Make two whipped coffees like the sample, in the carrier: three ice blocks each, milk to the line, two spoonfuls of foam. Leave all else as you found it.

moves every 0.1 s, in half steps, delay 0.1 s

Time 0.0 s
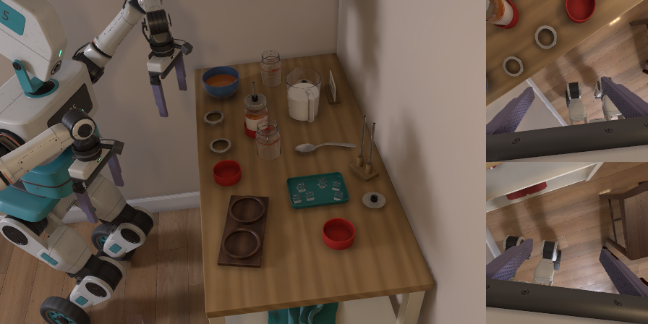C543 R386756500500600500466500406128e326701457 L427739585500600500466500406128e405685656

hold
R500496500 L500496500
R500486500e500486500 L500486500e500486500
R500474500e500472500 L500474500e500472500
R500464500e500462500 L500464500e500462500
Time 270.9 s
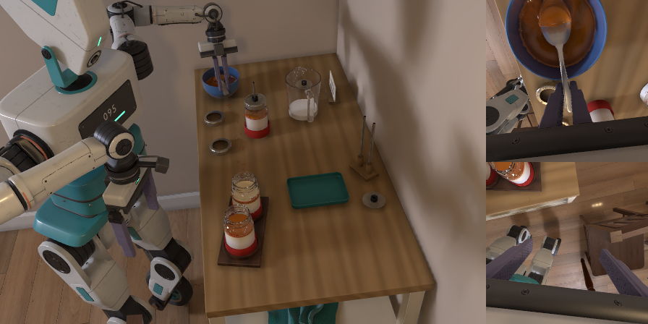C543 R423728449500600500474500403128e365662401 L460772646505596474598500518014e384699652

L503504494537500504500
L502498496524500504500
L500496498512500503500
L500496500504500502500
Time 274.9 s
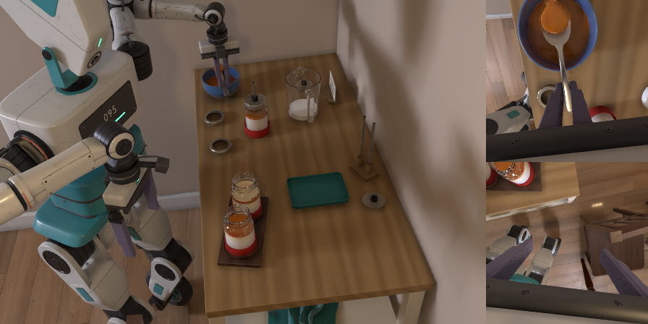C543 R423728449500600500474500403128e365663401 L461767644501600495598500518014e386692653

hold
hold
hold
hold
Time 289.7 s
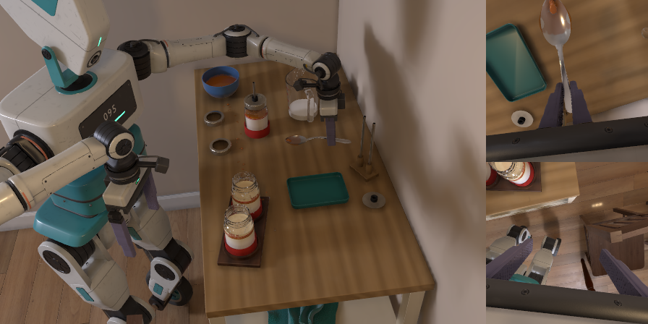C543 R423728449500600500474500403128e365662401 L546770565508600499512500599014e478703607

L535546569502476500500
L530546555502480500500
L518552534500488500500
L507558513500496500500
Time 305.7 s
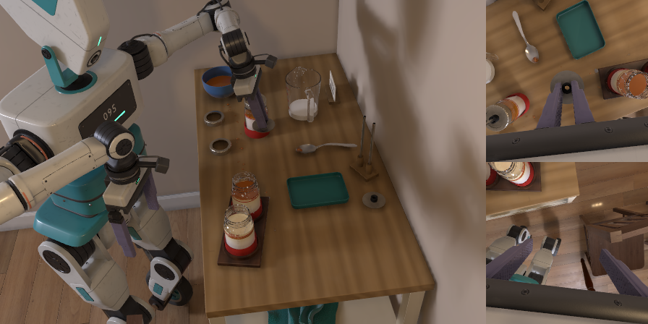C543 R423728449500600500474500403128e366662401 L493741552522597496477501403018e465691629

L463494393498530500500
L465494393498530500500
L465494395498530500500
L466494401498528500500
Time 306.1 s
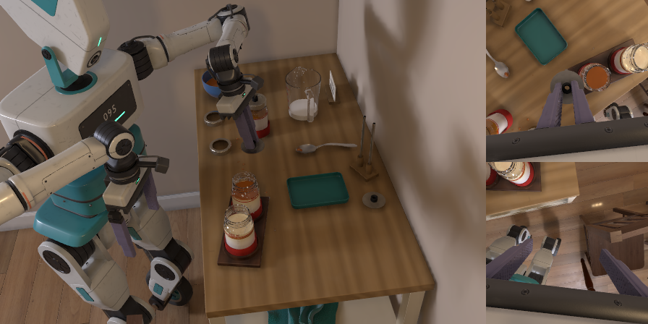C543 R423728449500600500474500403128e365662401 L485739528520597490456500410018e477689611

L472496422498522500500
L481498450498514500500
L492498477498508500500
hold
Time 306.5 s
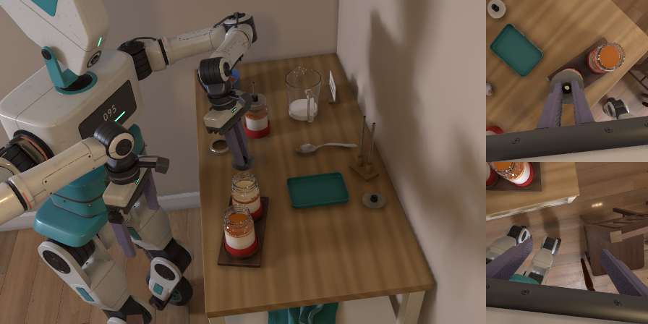C543 R423728449500600500474500403128e365662401 L479739513518597487443500418018e482687595

L500500500500500500500
hold
hold
hold
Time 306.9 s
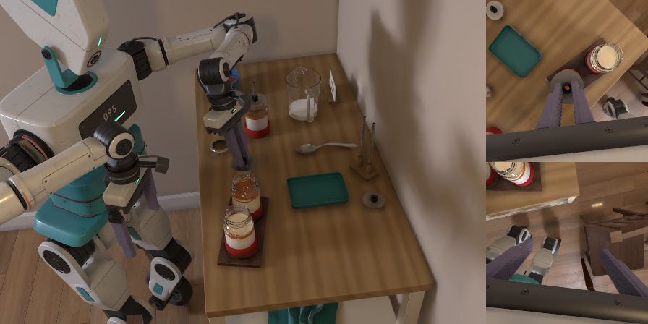C543 R423728449500600500474500403128e365662401 L479739513518597487443500418018e482687594

hold
hold
hold
hold
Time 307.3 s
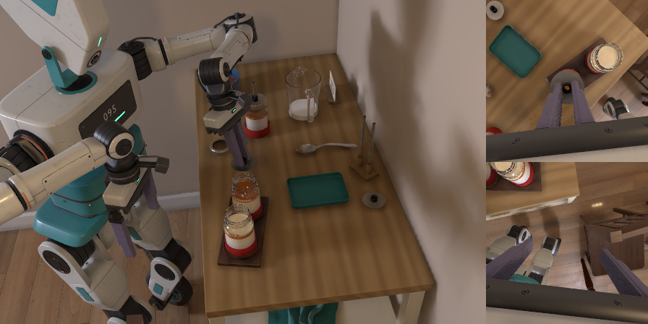C543 R423728449500600500474500403128e365662401 L479739513518597487443500418018e482687594

hold
hold
hold
hold
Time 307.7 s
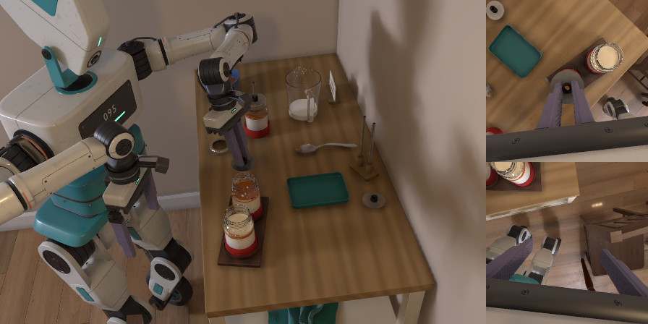C543 R423728449500600500474500403128e365662401 L479739513518597487443500418018e482687594

L500516500
L498536502
L498554502
L498562502
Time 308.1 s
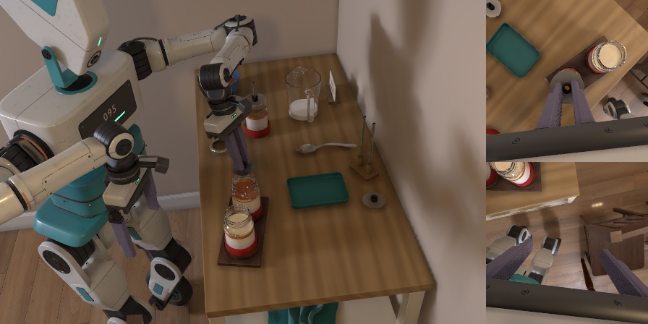C543 R423728449500600500474500403128e365662401 L479744514518597487443500418018e482689595

L498552502
L498534500500500500500
L500518500
hold
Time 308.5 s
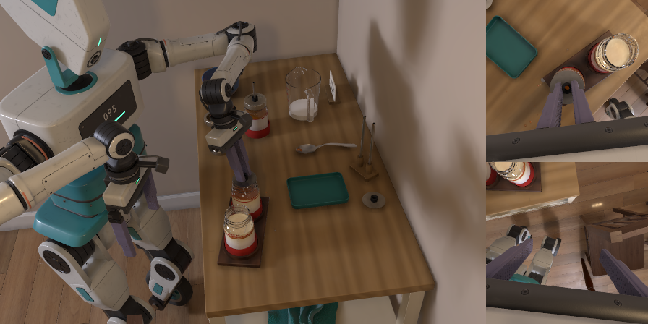C543 R423728449500600500474500403128e365662401 L479754514518597487443500418018e482695596

hold
hold
L500500500500500500522
hold
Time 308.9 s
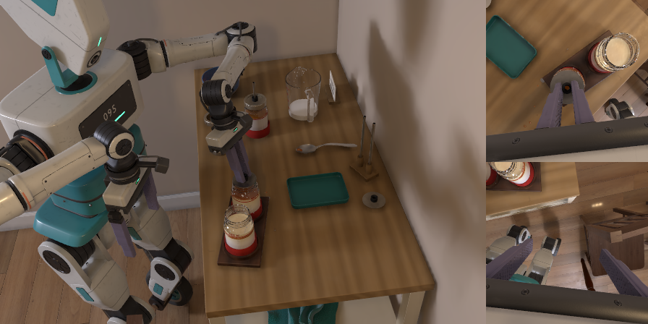C543 R423728449500600500474500403128e365662401 L479754514518597487443500418018e482695596

hold
hold
hold
hold
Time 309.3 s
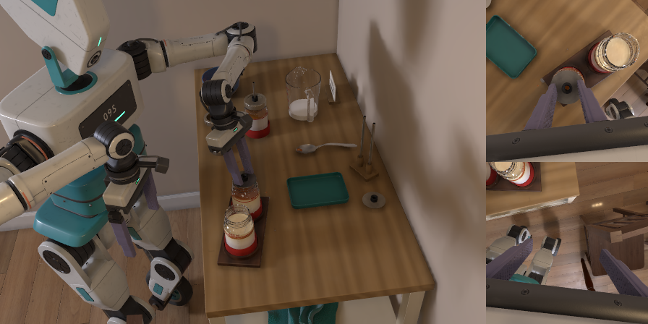C543 R423728449500600500474500403128e365662401 L479754514518597487443500418040e482695596

hold
hold
L496484502
L494468505
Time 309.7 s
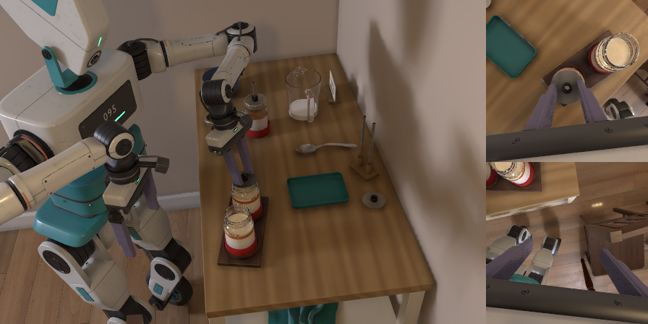C543 R423728449500600500474500403128e365662401 L479754514518598487443500418040e482695596

L499460506e498476500
L509464507500498498500e496474504
L529480505500496498500
L549498505500496498500
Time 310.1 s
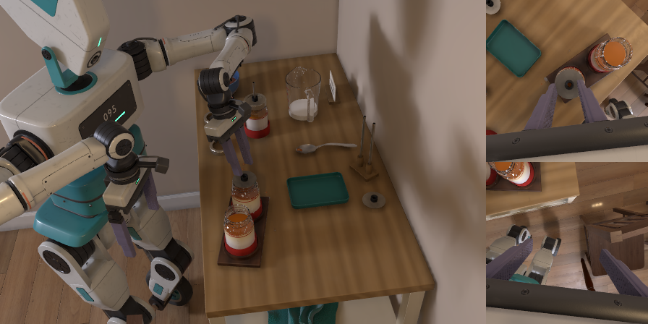C543 R423729449500600500474500403128e365663401 L480746515519597487443500418040e482690597

L573512507498494496500
L589526507495492494500
L595534506495492492500
L597536508497492492500
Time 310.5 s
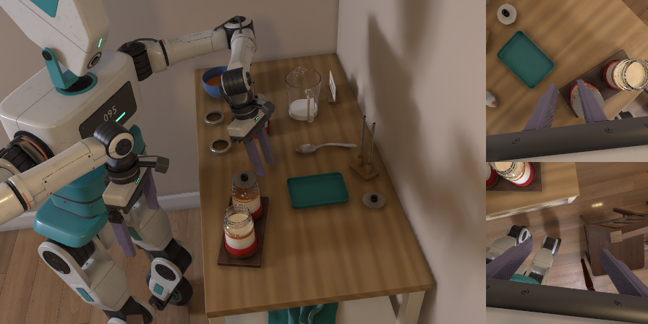C543 R423728449500600500474500403128e365663401 L497750516522596486448500415040e481693600

L597538508497492492500
L599536508497492492500
L599536506497492492500
L597536506495492492500
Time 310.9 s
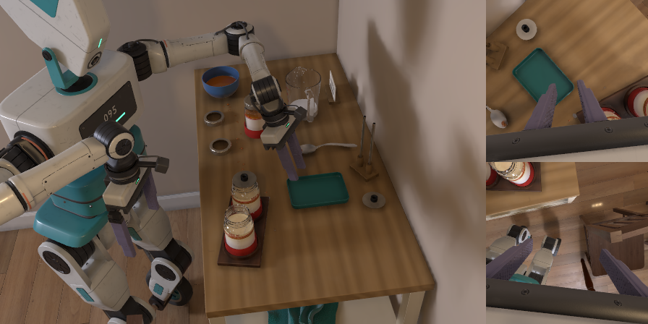C543 R423728449500600500474500403128e365663401 L519758518528595486453501412040e481697601

L597538506495492492500
L597538506497492492500
L597536506497490492500
L597536506497490492500
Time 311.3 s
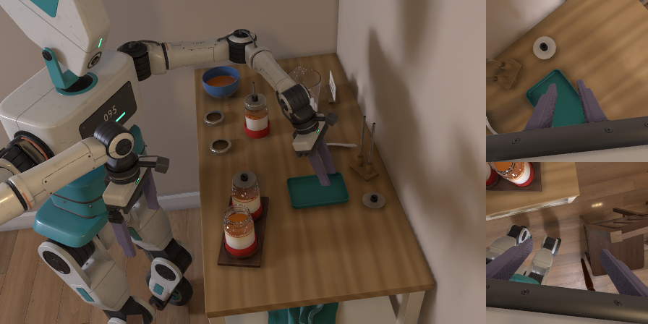C543 R423728449500600500474500403128e365663401 L540766520533593486459500409040e482701596

L595536506497492490500
L591534505497494492500
L571524503497494494500
L544514499497496494500
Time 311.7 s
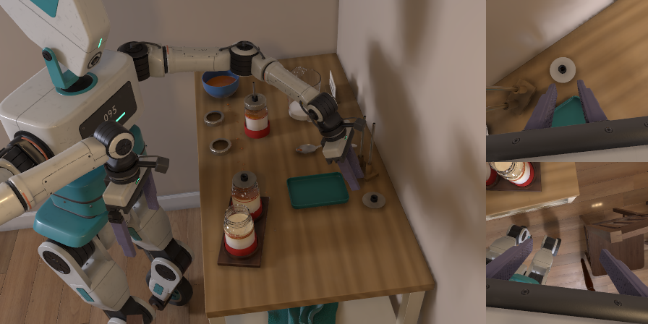C543 R423728449500600500474500403128e365663401 L560774522538592486464501407040e483705587

L520508498
hold
hold
hold
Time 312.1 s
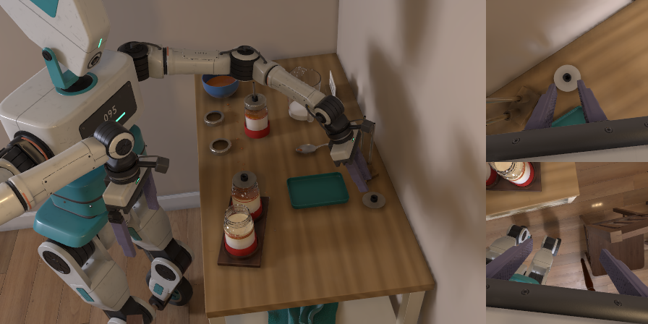C543 R423728449500600500474500403128e365663401 L564775522540591486465500406040e483707583

hold
hold
L508510497
L516522494
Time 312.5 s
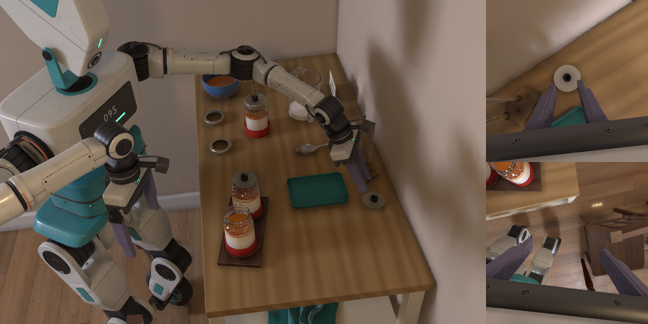C543 R423728449500600500474500403128e365663401 L564776522540591486465500406040e483707583

L523540492
L527550489500498500500
L523544490
L516530494
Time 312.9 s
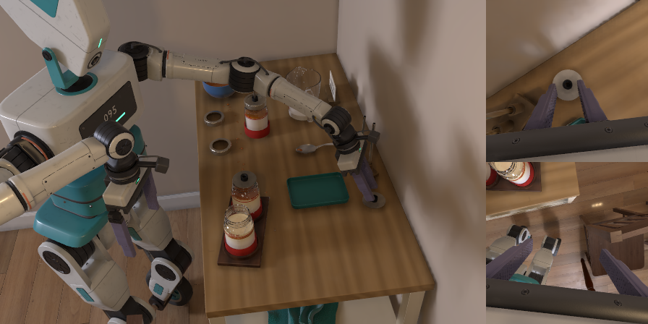C543 R423728449500600500474500403128e365663401 L569785520539591486466500406040e483710574

L506516499
hold
hold
hold
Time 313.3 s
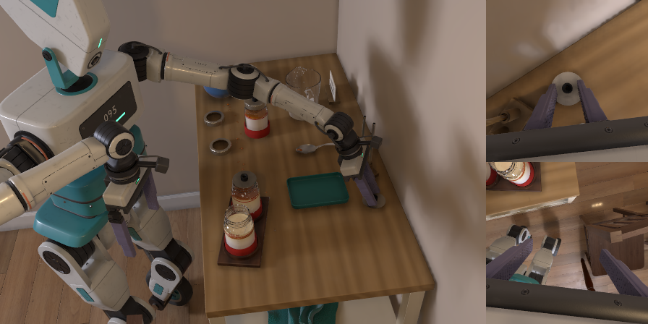C543 R423728449500600500474500403128e365663401 L571788519540591486466500406040e482712569

L502500500500500500460
hold
hold
hold
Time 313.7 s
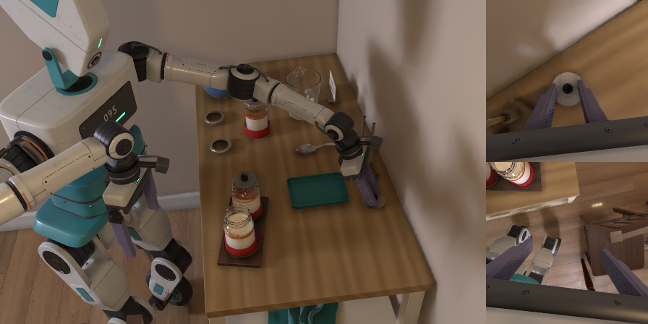C543 R423728449500600500474500403128e365663401 L571788519540591486466500406040e482712568

hold
hold
hold
hold
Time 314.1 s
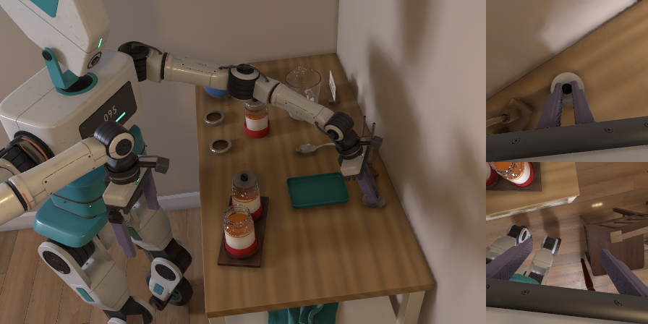C543 R423728449500600500474500403128e365663401 L571788519540591486466500406018e482712568

hold
hold
hold
L500482500
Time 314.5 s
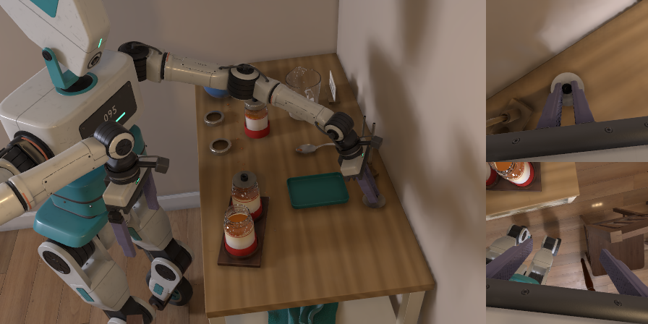C543 R423728449500600500474500403128e365663401 L571788519540591486466500406018e482712568

L498462498
L487438495
L473424491
L452426485498500500500
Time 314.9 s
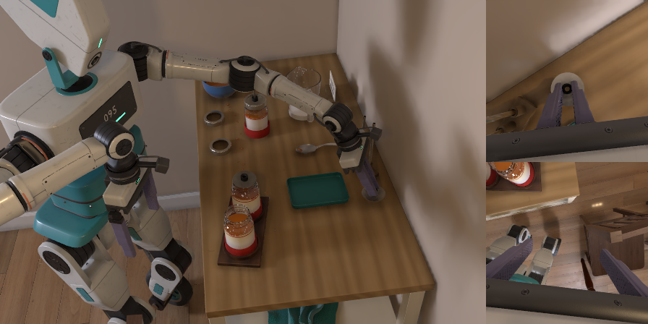C543 R423728449500600500474500403128e365663401 L569777518540591486466500406018e483709572

L431442475
L418456468
L410466467
L408470465
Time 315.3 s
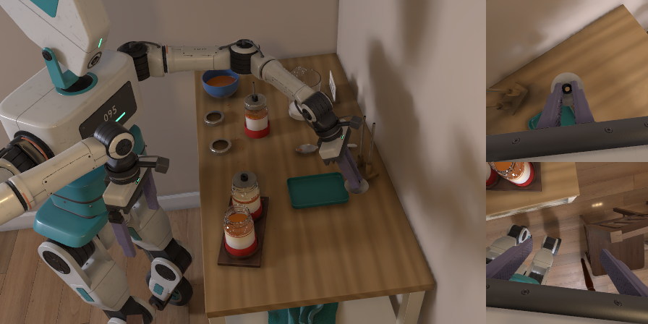C543 R423728449500600500474500403128e365663401 L554765513541590485466500406018e484702584

L408470465
L408470463
L408470463
L408470463
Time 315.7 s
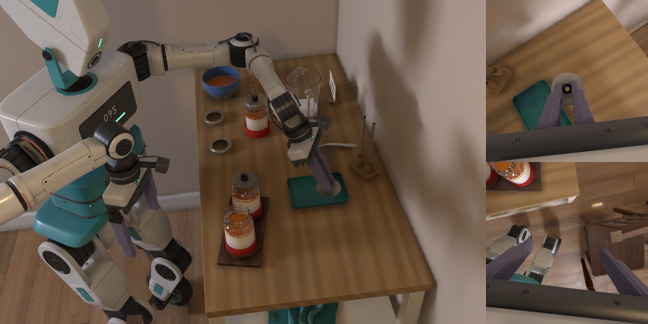C543 R423728449500600500474500403128e365663401 L533758505541590485466500406018e484699587

L408468463500502502500
L406470463
L408470465
L408470465
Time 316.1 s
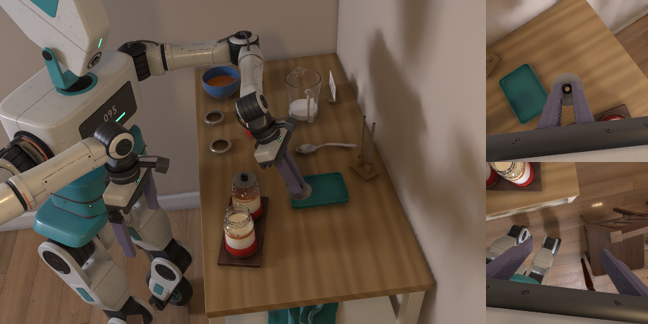C543 R423728449500600500474500403128e365663401 L513751498541590485466500406018e484695584

L408468465
L410468465
L410470465
L410470467
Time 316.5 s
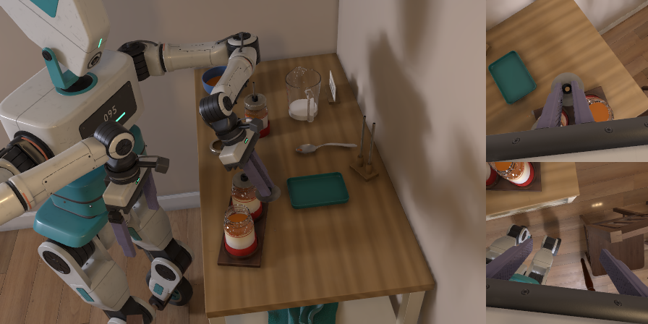C543 R423728449500600500474500403128e365663401 L493744490540590485466500406018e484691574

L414472469
L435478475
L458486484
L481494494500500502500
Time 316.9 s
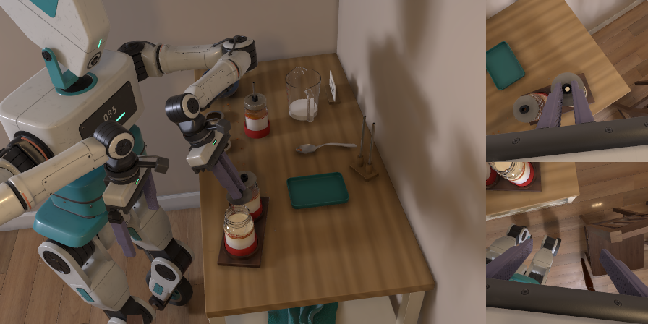C543 R423728449500600500474500403128e365663401 L476738484540590485466500406018e482687562

L496498498
hold
hold
hold
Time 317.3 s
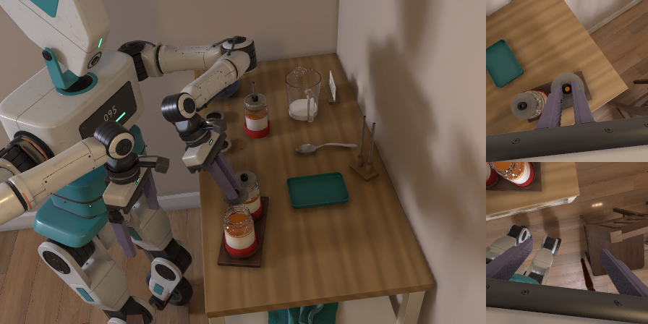C543 R423728449500600500474500403128e365663401 L475738484540591485466500406018e481686560

hold
L500500500
hold
hold
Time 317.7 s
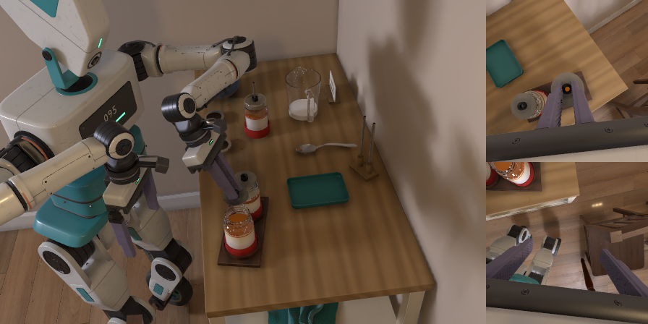C543 R423728449500600500474500403128e365663401 L475738484540591485466500406018e481686560

hold
hold
hold
hold
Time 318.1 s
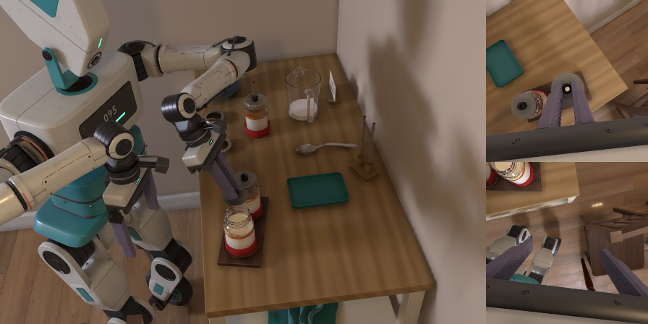C543 R423728449500600500474500403128e365663401 L475738483540591485466500406018e481686560

hold
L500516500
L500536498
L500554498502500500500
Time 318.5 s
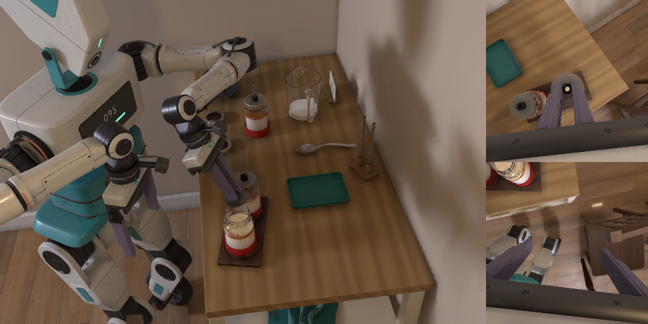C543 R423728449500600500474500403128e365663401 L475740483540591485466500406018e481687560

L500562496
L500552498
L500536500
L500518500
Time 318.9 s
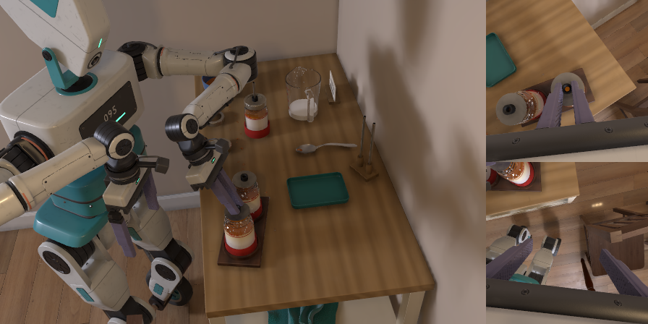C543 R423728449500600500474500403128e365663401 L475752483540591486466501406018e482693559

hold
hold
hold
L500500500500500500522
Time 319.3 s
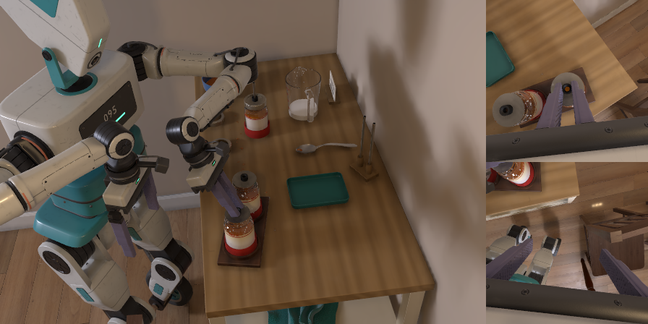C543 R423728449500600500474500403128e365663401 L475753483540591486466501406018e482694559

hold
hold
hold
hold
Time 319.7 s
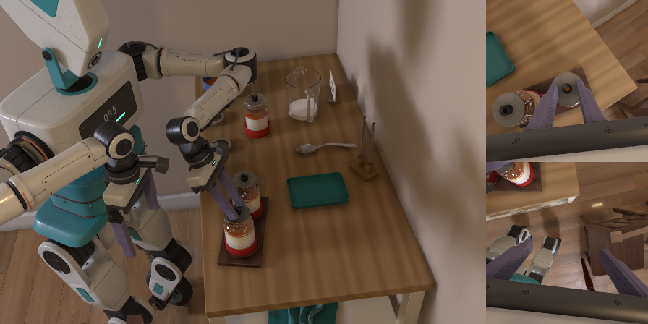C543 R423728449500600500474500403128e365663401 L475753483540591486466501406040e482694559

hold
hold
hold
hold
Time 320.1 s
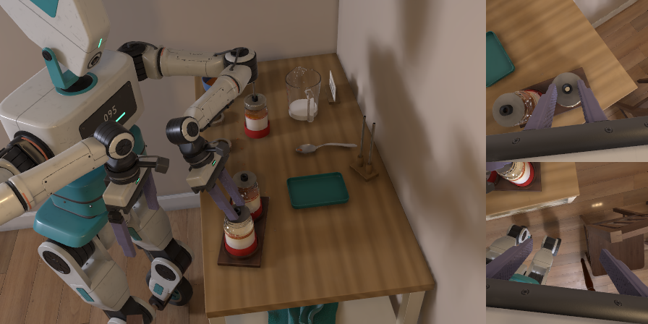C543 R423728449500600500474500403128e365663401 L475753483540591486466501406040e482694559

hold
hold
hold
hold
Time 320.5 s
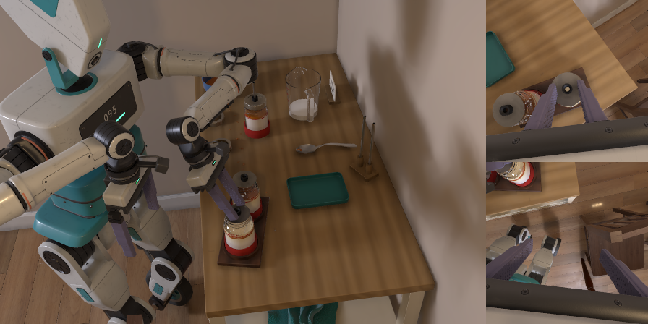C543 R423728449500600500474500403128e365663401 L475753483540591486466501406040e482694559

hold
hold
hold
L494484503
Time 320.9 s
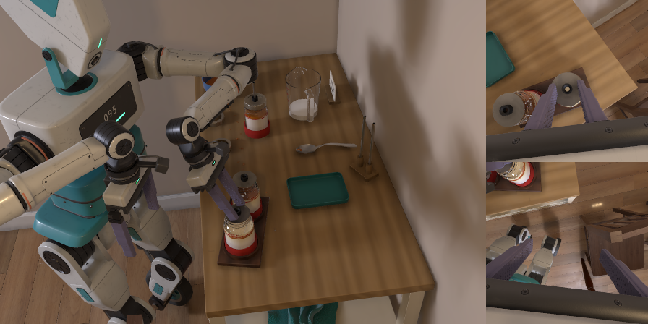C543 R423728449500600500474500403128e365663401 L475753483540591486466501406040e482694559

L487468509
L489456525
L496450543
L506454558
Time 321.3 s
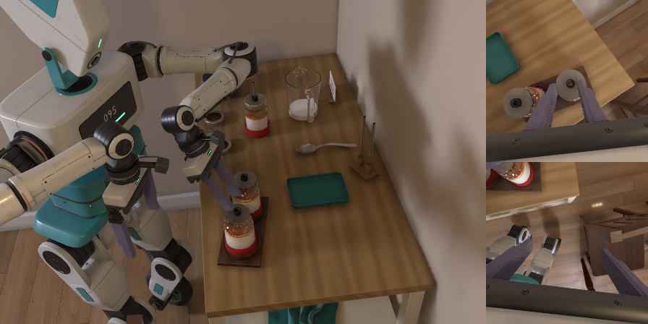C543 R423728449500600500474500403128e365663401 L473746487540591486466500406040e482691561

L515464569e510476573
L524466580e503460592
L527466590e496464603
L528466594e489480606
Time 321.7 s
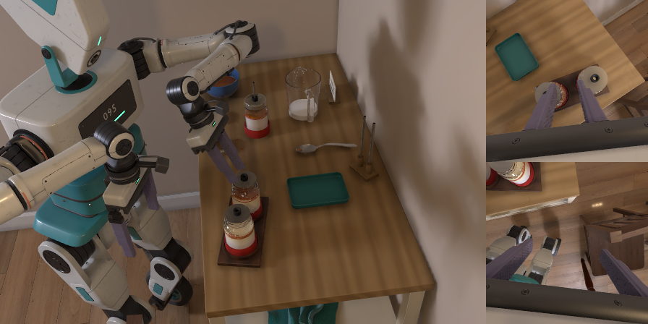C543 R423728449500600500475500403128e365662401 L477737503540591485466500406040e483684577

L530464593e483494606
L530464593e475500607
L530464593
L528464594
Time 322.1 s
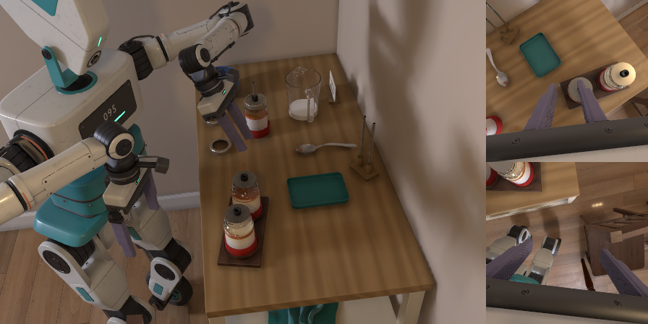C543 R423728449500600500474500403128e365662401 L483729524540591485465500406040e479682601

L527466588
L521474568
L515484545
L508492521
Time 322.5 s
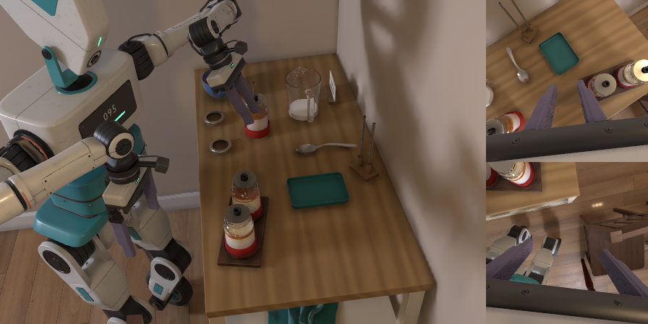C543 R423728449500600500474500403128e365662401 L488723541540591485465500406040e470684621

hold
hold
hold
hold
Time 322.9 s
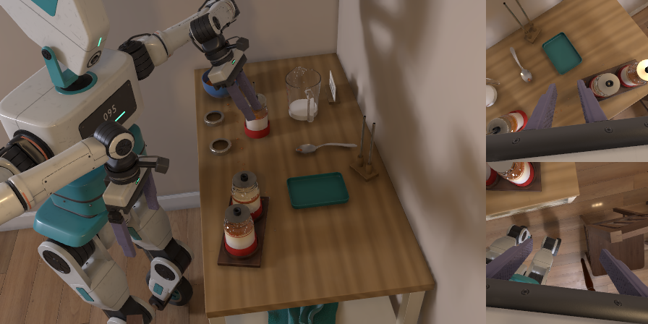C543 R423728449500600500474500403128e365662401 L489722542540591486466500406040e469684623

B500500501
B500500507
B500500517
B500500529
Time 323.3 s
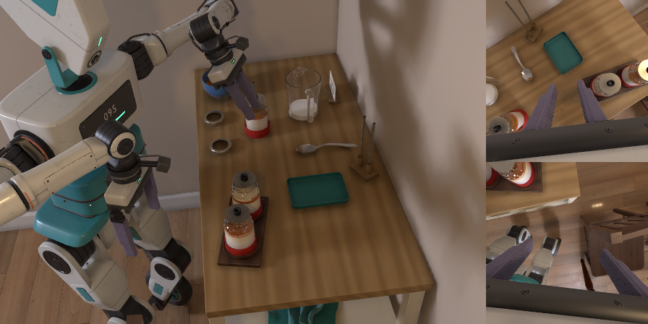C543 R424728450500600500476500403128e366662401 L489722544540591487467501406040e468684624

L500500502 B500500541
R502500502 B500500551
L498500502 B500500558
B500500565
